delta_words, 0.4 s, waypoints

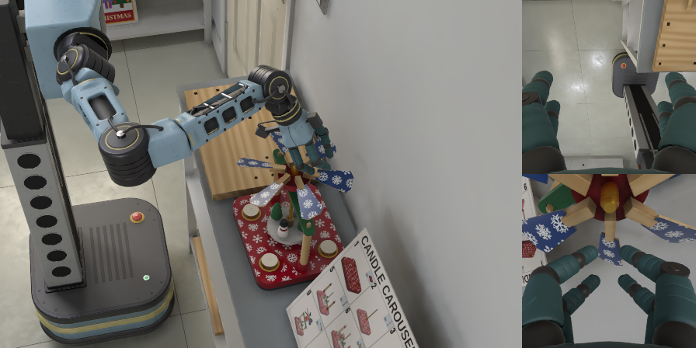R 167 1182 1053, 51 85 -13, 22 2 98, 21, tips 19 -19 131, 19 18 131, -19 18 131, -19 -18 131. L -112 1155 1722, 0 100 0, 23 0 -97, 112, tips 19 66 131, 19 -66 131, -19 -66 131, -19 66 131. Base. Camera 1475, 3 76 65, 100 -4 0

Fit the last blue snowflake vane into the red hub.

R up 13 tipaway 0 open 1t500500500i500501500m500500500r500501500 L right 0 tipaway 0 B500500500
